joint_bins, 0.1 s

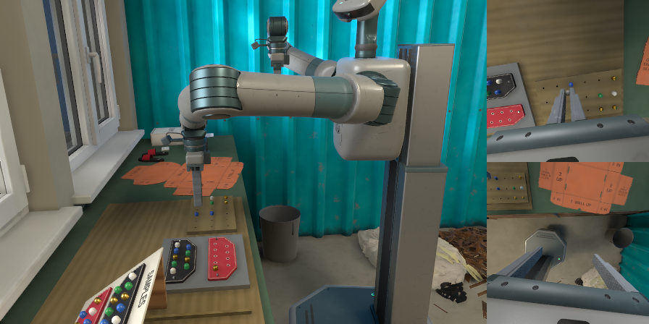R joints 111 57 -67 142 -50 104 -88, 324 -262 335, 0 0 -100, 0 -100 0, 128. L joints 100 35 -113 111 92 -71 84, 561 162 76, 0 0 -100, 17 -99 0, 11. Torso joints 635. Base. Camera 300 1240 537, 10 -95 -29, -99 -10 -3

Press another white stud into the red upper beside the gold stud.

128 128 128 128 128 128 128 255 130 139 126 134 126 128 123 0 128 128 128 128
